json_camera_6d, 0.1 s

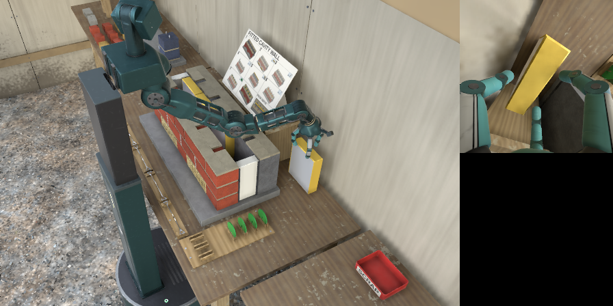R 337 -25 1871, 0 73 68, -89 31 -34, 88, tips 0 -52 152, 45 26 153, -45 26 153. Base. Camera 2245, 0 -73 -68
{"arm": {"position": [0.337, -0.025, 1.871], "rotation": [0.465, 0.606, -0.646, -0.885, 0.314, -0.343], "gripper": 0.088, "thumb": [0.000, -0.052, 0.152], "index": [0.045, 0.026, 0.153], "middle": [-0.045, 0.026, 0.153]}, "base": [0.000, 0.000, 0.000]}

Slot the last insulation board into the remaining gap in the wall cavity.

{"arm": {"position": [0.337, -0.017, 1.879], "rotation": [0.466, 0.605, -0.645, -0.885, 0.317, -0.343], "gripper": 0.088, "thumb": [0.000, -0.052, 0.152], "index": [0.045, 0.026, 0.153], "middle": [-0.046, 0.027, 0.153]}, "base": [0.000, 0.000, 0.000]}
